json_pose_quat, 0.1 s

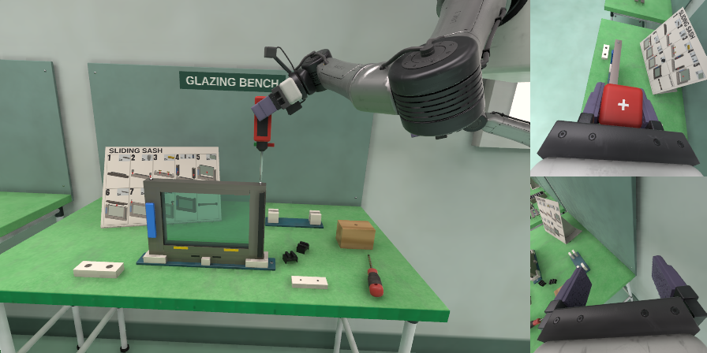R 329 -115 366, 85 40 -34, 42 -91 0, 94. L 300 577 428, 42 71 -57, 86 -51 0, 42. Base. Camera -320 907 455, 84 -48 -26, -49 -87 4
{"right": {"position": [0.329, -0.115, 0.366], "rotation": [0.124, -0.799, -0.177, -0.561], "gripper": 0.094}, "left": {"position": [0.300, 0.577, 0.428], "rotation": [0.230, -0.771, -0.438, -0.400], "gripper": 0.042}, "base": [0.000, 0.000, 0.000]}

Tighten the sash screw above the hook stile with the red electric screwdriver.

{"right": {"position": [0.329, -0.116, 0.366]}, "left": {"position": [0.299, 0.577, 0.423], "rotation": [0.228, -0.772, -0.440, -0.399], "gripper": 0.031}}
